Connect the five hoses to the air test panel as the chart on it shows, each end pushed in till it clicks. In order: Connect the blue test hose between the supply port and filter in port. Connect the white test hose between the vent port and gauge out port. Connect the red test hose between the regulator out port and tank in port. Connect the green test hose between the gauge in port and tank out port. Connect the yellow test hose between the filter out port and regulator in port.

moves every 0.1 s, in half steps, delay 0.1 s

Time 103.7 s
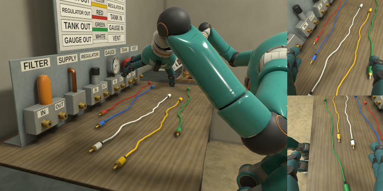C516 R573531560468566432408495539126t500425646i512574647m488574647e648538619 L508531426480562575596527504126t500575645i512426647m488426647e567549364

hold
B502502502
B505509507
B510517513
B515524519
B518529522
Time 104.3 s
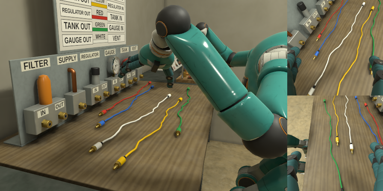C516 R566531555469566431407495537126t500425646i512574647m488574647e641538617 L505531419477563575596527507126t500575645i512426647m488426647e566549360

B518531523
B517529522
B515525520
B511518515
B506510508
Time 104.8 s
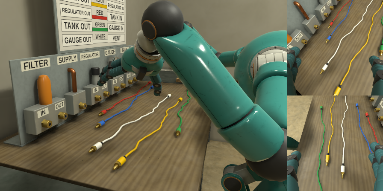C516 R543531536476566429404495528126t500425646i512574647m488574647e611538603 L494531396471562573595526515126t500575645i512426647m488426647e561549341

hold
hold
hold
hold
hold
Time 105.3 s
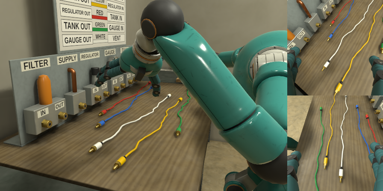C516 R543531536476566429404495528126t500425646i512574647m488574647e610538603 L494531395471562573595527515126t500575645i512426647m488426647e561549340

hold
hold
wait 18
R480518499504506507500t500507500i500493500m500493500 L495498515503500494500t500492500i500508500m500508500
R458538498508510514500t500512500i500488500m500488500 L489496529506502492500t500488500i500512500m500512500
R446548498512512519500t500511500i500489500m500489500 L486494538508502488500t500489500i500512500m500512500
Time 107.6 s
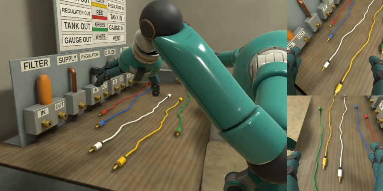C516 R541533536473566430405492530126t500426646i512572647m488572647e610539603 L494531396472562573596525515126t500574646i512427647m488427647e560549341

R442548499512514522500t500509499i500490499m500490499 L487492545508502485500t500491500i500511500m500511500
R438544500513516526500t500507500i500489500m500489500 L486488553509500483500t500493500i500511500m500511500
R435540503514516530500t500506500i500489500m500489500 L486484559511498479500t500494500i500511500m500511500
R438532503516514532500t500506500i500488500m500488500 L489480562511498476500t500494500i500511500m500511500
R442522505516512532500t500506500i500489498m500489498 L492478562508498476500t500494500i500511498m500511498
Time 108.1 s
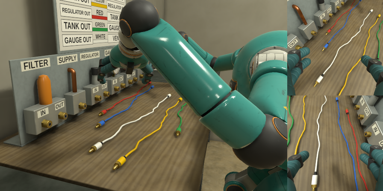C516 R524545535450565443414468539096t500441646i512554647m488554647e609546601 L490528410482560578598508516095t500558646i512446647m488446647e553542342

R446512503514510533500t500507500i500489494m500489494 L495476559507496475500t500493500i500511494m500511494
R450506505514510533500t500508500i500488488m500488488 L498474557505494473500t500492500i500512489m500512489
R453500505513508535500t500509499i500487486m500487486 L502474552504494475500t500491499i500513486m500513486
R456494505513506535500t500509495i500489489m500489489 L505474550502494476500t500491495i500511489m500511489
R460486504515506535500t500509491i500489494m500489494 L506476548500492476500t500491492i500510494m500510494
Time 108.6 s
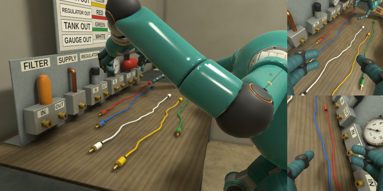C516 R508548537426552456433438540066t500452646i512535636m488535636e607552598 L489521426494558581597483519066t500548646i512465637m488465637e545529345

R464480506515504535500t500509489i500492498m500492498 L507476546498492474500t500491489i500508498m500508498
R469478504514502533500t500512488 L509476543500492476500t500488487
R470476503514502533500t500510491 L510476540498490477500t500490491
R473470500515500535500t500509495 L510478537497490479500t500492495
R477468499515500535500t500506498 L511480533497490479500t500494499
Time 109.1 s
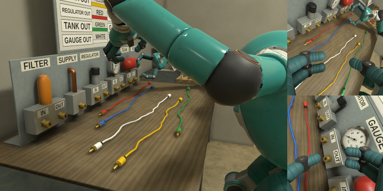C516 R498542538412530465458415532038t500468631i512524631m488524631e605559594 L492515439502560580588461527038t500531631i512476631m488476631e540516349

R480466499517498533500t500499502 L511482533494488479500t500498501
R483464496517496533500t500503500 L511482533494488479500t500496500
R486464497517496533500t500503500 L514482533494488479500
R490466495518494532500 L513484532492488480500
R493466493520494531500 L514484530492486480500
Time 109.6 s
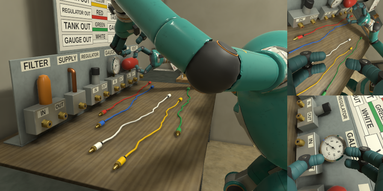C516 R493531537406506465488402517032t500474630i512523631m488523631e604563592 L495510448506563577575446538031t500525630i512477631m488477631e533514355

R495466491520492531500 L514484530491486478500
R498468491521490529500 L513486529491486478500
R500470492523490528500 L513490529491484481500
R502472490523490525500 L514490528489484483500
R503476489523490525500 L514490525488484481500
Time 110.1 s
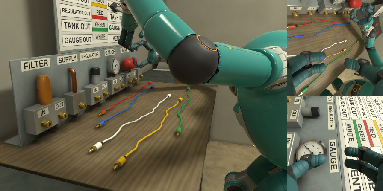C516 R492522535411487457516401497031t500476630i512523631m488523631e604558594 L499506456509568573557437552030t500524630i512477631m488477631e527511363

R503480489524488524500 L512492525489482483500
R505482490526486522500 L512496525489482483500
R507484490527486521500 L510496523488482484500
R507490490529486520500 L510498523488482484500
R507494493530486518500 L509500522488482487500
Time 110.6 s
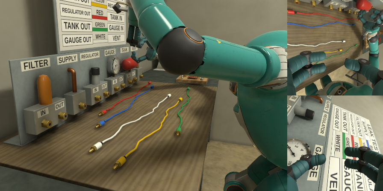C516 R493516531421480442541412476031t500476630i512523631m488523631e604537601 L503504463509575566534436569030t500524630i512477631m488477631e521507372

R507496496529486517500 L508500520488482487500
R508500500530486515500 L509502519488480487500
R510506502533486513500 L508504520488480487500
R510508505534486510500 L506504519486480488500
R508512509532486508500 L503506519488480490500
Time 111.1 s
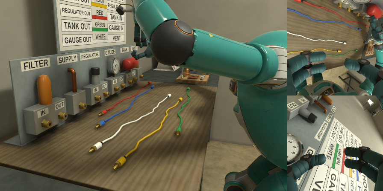C516 R496516530433488427558430459031t500476630i512523631m488523631e604519602 L505505469508581558512442580030t500524630i512477631m488477631e518503379

R507516513532486506500 L503508519488480490500
R506518516534488504500 L502510517486478491500
R509520522535488503500 L501510516486478491500
R509522527535488500500 L501512516488478492500
R509524530537490499500 L499516514486478494500
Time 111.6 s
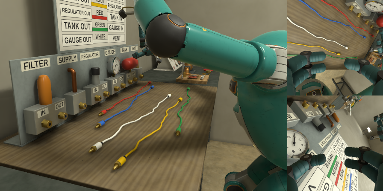C516 R498521534442507419566447448031t500476630i512523631m488523631e604511602 L506507473505587549492451587030t500524630i512477631m488477631e516501385

R508526533536490497500 L495516513486478494500
R511526539536490494500 L495516513486478494500
R511528542536490492500 L494518511486478494500
R512528543536492492500 L493520510487478495500e498488518
R514530542534492490500 L491522508486478497500
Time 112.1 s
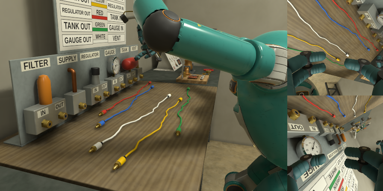C516 R501529544451536421571464439031t500476630i512523631m488523631e604504601 L505512476502592538470464588030t500524630i512477631m488477631e514498391

R515530543535492487500 L490524507486478497500
R515532543535492487500 L488526508487478498500
R514532542533492486500 L486526505486476499500
R515532540533492483500 L486528502486478499500
R518530538533490483500 L483530499484478501500
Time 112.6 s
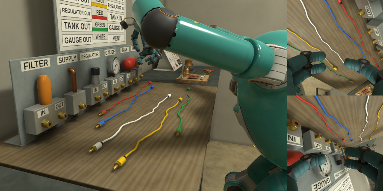C516 R506540557463567436573478435031t500476630i512523631m488523631e601498598 L501519478497597525448477583030t500524630i512477631m488477631e513497398

R518530535533490483500 L482530498484478501500
R516530532533490483500 L480532496484478501500
R516528529532490484500 L478534493484478501500
R514526528530490483500e478482485 L476534492484478504500e501492513
R514526525532490482500 L476534489484478504500e504482510
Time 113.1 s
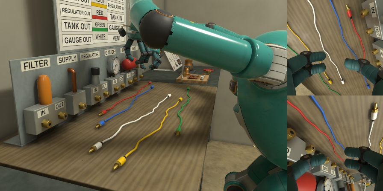C516 R510548566478587456576486436031t500476630i512523631m488523631e597496596 L496528477494599511434488574030t500524630i512477631m488477631e512497402

R513524520533488483500 L475534485484478504500
R512522519532488484500 L474538483483480505500
R509518516530488483500 L471540480483480505500e500498511
R509516516530488483500 L471538478483480505500e502490509
R507512513532486484500 L470536473483482508500e500498508
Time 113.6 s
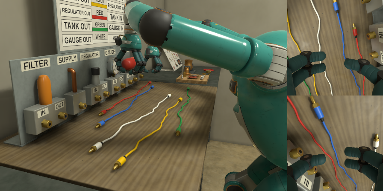C516 R514555573497598482581492442031t500476630i512523631m488523631e590492591 L488538472490599493420496560030t500524630i512477631m488477631e512496405

R507512513532486487500 L467538470483482508500e498504507
R502512511532486487500 L466540466481482506500e501496507
R502508511532484487500 L466538463480482508500e501496507
R501504507532484487500 L466536457481484509500e497506506
R500502506532484487500 L468536456480486508500e497512503
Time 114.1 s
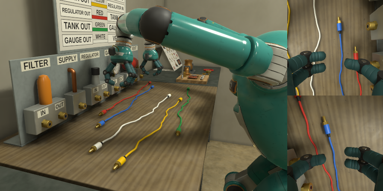C516 R516558578510599513588498452031t500476630i512523631m488523631e583489585 L479548463486595474411500545030t500524630i512477631m488477631e512495408

R497500506529486487500 L472530458483488508500
R496498504526486490500 L475524464486490505500e498504504
R496498504523486493500 L476518465486490505500e503494503
R497496503520488492500 L480516469488492505500e503492503
R499498501514494495500 L488510481493496504500
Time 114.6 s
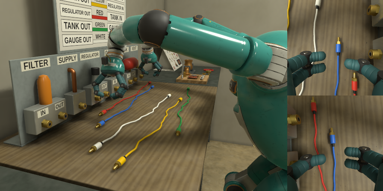C516 R515558580515590540594500465031t500476630i512523631m488523631e576488578 L471556451485589457406501534030t500524630i512477631m488477631e512496409

R500500500504498499500
hold
L501500501
hold
hold
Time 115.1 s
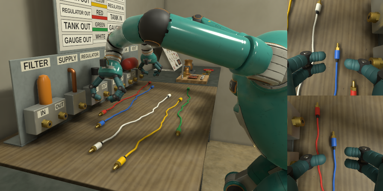C516 R515557580516588546595500467031t500476630i512523631m488523631e574487577 L470557449484587454405500533030t500524630i512477631m488477631e512496409

R501512507494500503500 L497512497506500497500
R504524516488498505500 L495524494513500496500
R506534521484498506500 L493534493517500495500
R506538524481500506500 L492538494519500494500
R506544527479498506500 L490544493522500491500
